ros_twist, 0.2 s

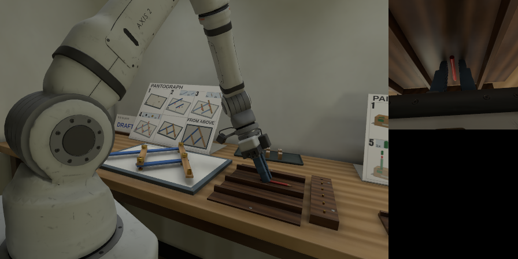R 551 -60 800, 16 -44 -88, 94 34 0, 17. Camera -25 -360 1038, 68 71 -18, 73 -68 5

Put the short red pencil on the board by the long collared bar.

twist: {linear: {x: 0.000, y: 0.002, z: 0.000}, angular: {x: 0.00, y: 0.00, z: 0.00}}
gripper: {position: 0.000}
